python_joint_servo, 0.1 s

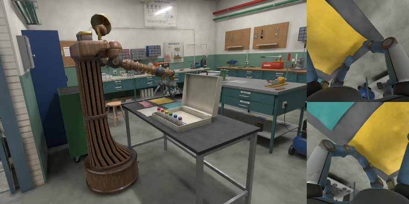R joints 14 73 -86 56 73 -84 -46, 841 -51 73, 0 0 -100, 1 100 0, 15, tips 0 -21 173, 140 0 162, 0 13 171, -140 0 162. L joints 23 81 -102 62 87 -75 -50, 839 144 72, 0 0 -100, 1 100 0, 41, tips 0 30 179, 146 0 157, 0 -30 179, -146 0 157. Torso joints 365. Base. Camera -444 -1877 590, 47 85 -26, 87 -49 -5
right.servo_j([0.238, 1.276, -1.498, 0.984, 1.280, -1.462, -0.810])
right.gripper.move(0.015)
right.move_thumb(0.000, -0.021, 0.173)
right.move_index(0.140, 0.000, 0.162)
right.move_middle(0.000, 0.013, 0.171)
right.move_ring(-0.140, 0.000, 0.162)
left.servo_j([0.396, 1.420, -1.782, 1.089, 1.526, -1.309, -0.866])
left.gripper.move(0.041)
left.move_thumb(0.000, 0.030, 0.179)
left.move_index(0.146, 0.000, 0.157)
left.move_middle(0.000, -0.030, 0.179)
left.move_ring(-0.146, 0.000, 0.157)
torso.move(0.365)
base.move(0.000, 0.000, 0.000)

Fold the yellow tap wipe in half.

right.servo_j([0.226, 1.274, -1.495, 0.961, 1.279, -1.456, -0.820])
right.gripper.move(0.040)
right.move_thumb(0.000, -0.030, 0.179)
right.move_index(0.146, 0.000, 0.157)
right.move_middle(0.000, 0.029, 0.179)
right.move_ring(-0.146, 0.000, 0.157)
left.servo_j([0.385, 1.414, -1.780, 1.070, 1.524, -1.306, -0.874])
left.gripper.move(0.040)
